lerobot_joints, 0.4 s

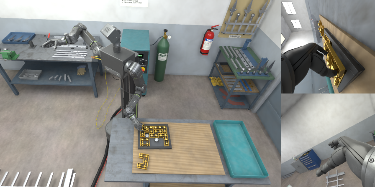R joints 36 113 -1 139 -130 68 -26, 441 -359 671, 94 24 -24, 28 -95 13, 81, tips 13 -10 103, 18 89 104, 3 90 105, -11 90 102, -24 88 86. L joints -25 0 13 111 -55 -73 20, 246 442 62, -49 62 -62, -78 -62 -1, 36, tips 12 -6 105, 13 -70 106, 5 -38 52, -8 -36 47, -18 -35 42. Torso joints 916. Base. Camera 1022 941 1446, -58 -40 -71, -60 80 4
{"right_j1.pos": 36.1, "right_j2.pos": 112.8, "right_j3.pos": -1.3, "right_j4.pos": 138.8, "right_j5.pos": -129.9, "right_j6.pos": 67.7, "right_j7.pos": -26.0, "right_grip.pos": 100, "right_thumb_x.pos": 12.5, "right_thumb_y.pos": -10.4, "right_thumb_z.pos": 103.3, "right_index_x.pos": 17.8, "right_index_y.pos": 89.0, "right_index_z.pos": 104.3, "right_middle_x.pos": 3.3, "right_middle_y.pos": 89.6, "right_middle_z.pos": 105.3, "right_ring_x.pos": -10.6, "right_ring_y.pos": 89.9, "right_ring_z.pos": 102.2, "right_little_x.pos": -23.6, "right_little_y.pos": 87.9, "right_little_z.pos": 85.8, "left_j1.pos": -24.6, "left_j2.pos": 0.1, "left_j3.pos": 12.9, "left_j4.pos": 110.7, "left_j5.pos": -55.1, "left_j6.pos": -73.3, "left_j7.pos": 20.0, "left_grip.pos": 44, "left_thumb_x.pos": 12.1, "left_thumb_y.pos": -5.8, "left_thumb_z.pos": 104.6, "left_index_x.pos": 12.9, "left_index_y.pos": -70.5, "left_index_z.pos": 105.5, "left_middle_x.pos": 5.1, "left_middle_y.pos": -37.8, "left_middle_z.pos": 52.3, "left_ring_x.pos": -8.4, "left_ring_y.pos": -36.1, "left_ring_z.pos": 47.0, "left_little_x.pos": -18.2, "left_little_y.pos": -35.3, "left_little_z.pos": 42.4, "t1.pos": 916.3, "forward.pos": 0.0, "left.pos": 0.0, "turn_left.pos": 0.0}

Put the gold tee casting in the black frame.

{"right_j1.pos": 36.2, "right_j2.pos": 112.8, "right_j3.pos": -1.4, "right_j4.pos": 138.8, "right_j5.pos": -129.9, "right_j6.pos": 67.7, "right_j7.pos": -26.0, "right_grip.pos": 100, "right_thumb_x.pos": 12.5, "right_thumb_y.pos": -10.3, "right_thumb_z.pos": 103.3, "right_index_x.pos": 17.8, "right_index_y.pos": 89.0, "right_index_z.pos": 104.3, "right_middle_x.pos": 3.3, "right_middle_y.pos": 89.6, "right_middle_z.pos": 105.3, "right_ring_x.pos": -10.6, "right_ring_y.pos": 89.9, "right_ring_z.pos": 102.2, "right_little_x.pos": -23.6, "right_little_y.pos": 87.8, "right_little_z.pos": 85.8, "left_j1.pos": -24.1, "left_j2.pos": 0.3, "left_j3.pos": 12.5, "left_j4.pos": 108.7, "left_j5.pos": -56.0, "left_j6.pos": -72.4, "left_j7.pos": 21.2, "left_grip.pos": 25, "left_thumb_x.pos": 12.9, "left_thumb_y.pos": -28.7, "left_thumb_z.pos": 101.8, "left_index_x.pos": 14.2, "left_index_y.pos": -48.8, "left_index_z.pos": 101.8, "left_middle_x.pos": 5.1, "left_middle_y.pos": -37.8, "left_middle_z.pos": 52.3, "left_ring_x.pos": -8.6, "left_ring_y.pos": -35.4, "left_ring_z.pos": 46.9, "left_little_x.pos": -17.9, "left_little_y.pos": -35.3, "left_little_z.pos": 42.3, "t1.pos": 916.4, "forward.pos": 0.0, "left.pos": 0.0, "turn_left.pos": 0.0}
